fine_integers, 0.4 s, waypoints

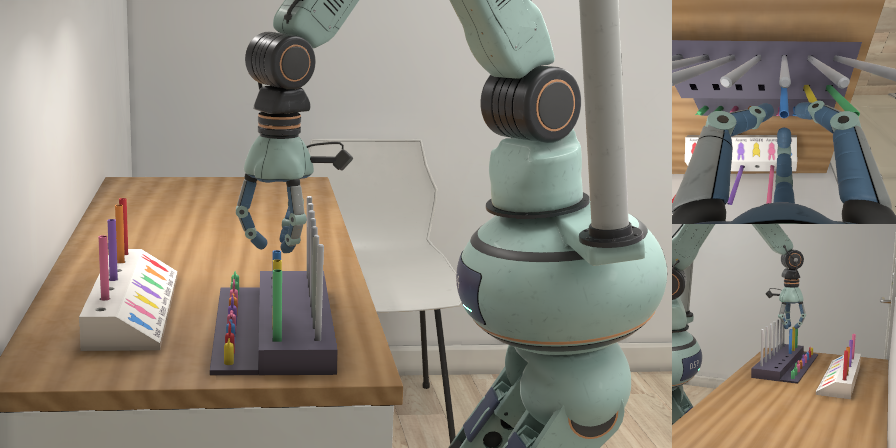R 380 195 153, 1 0 -100, 51 86 0, 29, tips 0 -22 147, 20 12 147, -19 12 147. Base. Camera 429 1638 558, -9 -96 -26, -100 9 2
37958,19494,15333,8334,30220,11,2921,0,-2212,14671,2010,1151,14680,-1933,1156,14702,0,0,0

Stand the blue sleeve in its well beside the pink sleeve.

38049,19462,12573,8329,30215,17,1310,0,-1406,14668,1237,721,14680,-1133,682,14700,3,1,0
